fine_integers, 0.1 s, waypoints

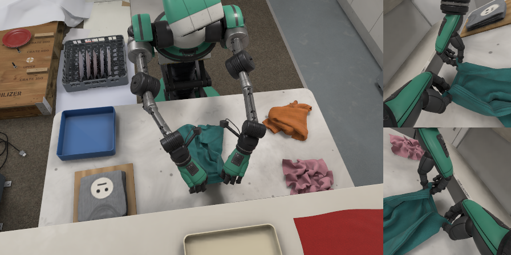R 816 -83 72, 1 1 -100, 82 58 2, 0, tips 16 44 122, 21 59 126, 4 60 126, -12 52 122, -28 55 109. L 807 37 76, 0 0 -100, -74 67 0, 0, tips 17 -45 121, 22 -61 125, 4 -59 124, -13 -55 122, -28 -56 109. Base. Camera 1204 -193 1093, -52 11 -85, 18 98 2
81625,-8328,7231,14372,27822,187,42,1575,4436,12217,2071,5928,12588,372,6027,12575,-1212,5243,12177,-2803,5461,10901,80661,3678,7565,-12659,28710,-36,0,1746,-4522,12097,2240,-6051,12532,443,-5919,12431,-1277,-5507,12192,-2769,-5640,10949,0,0,0

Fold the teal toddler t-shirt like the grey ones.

82595,-8284,5849,14493,27711,175,0,1886,6790,11006,1984,4036,11794,419,5064,12153,-1208,5362,12164,-2791,5553,10903,80714,3754,7484,-12709,28686,-124,0,1843,-6511,11057,2037,-4264,11821,480,-5379,12195,-1276,-5487,12187,-2751,-5784,10951,21,1,2
